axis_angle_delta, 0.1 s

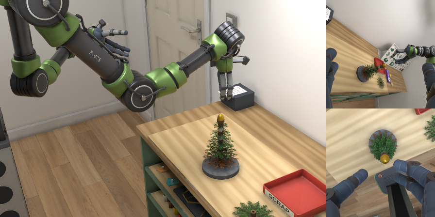R 657 -103 325, 0 0 -100, -33 -94 0, 39, tips 0 -28 145, 12 28 146, -12 28 146. L 448 289 428, 81 -54 -22, -19 -60 77, 126, tips 0 75 145, 12 -74 147, -12 -74 147. Base. Camera -57 -1266 1005, 34 81 -48, 91 -41 -6

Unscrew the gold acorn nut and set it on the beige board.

right position: -0.3 0.0 -0.9; rotation: 0.00 0.01 -1.00 9.0; gripper: 2.3; thumb: 0.0 1.4 -0.4; index: 0.0 -1.1 -0.2; middle: 0.0 -1.1 -0.2
left position: 0.0 0.0 0.0
base: 0.0 0.0 0.0
